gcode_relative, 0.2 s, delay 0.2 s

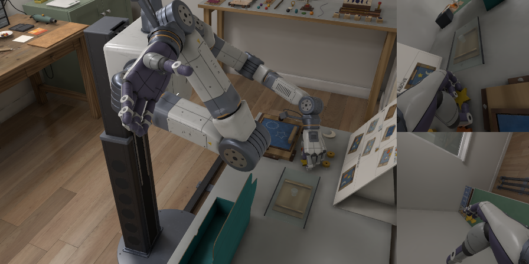R 301 -533 644, 66 -75 5, -62 -58 -53, 96, tips 15 -12 123, 21 106 124, 4 106 125, -13 107 122, -28 104 102. L 551 144 -4, 1 0 -100, -31 95 -1, 18, tips 17 -23 106, 17 -70 107, 6 -44 74, -10 -40 66, -21 -39 60. Base. Camera 524 -985 940, -27 76 -59, 95 31 -3

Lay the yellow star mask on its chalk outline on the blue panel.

T2 G91 G1 X0.0 Y0.0 Z0.0 A0.0 B0.0 C0.0 S11.2
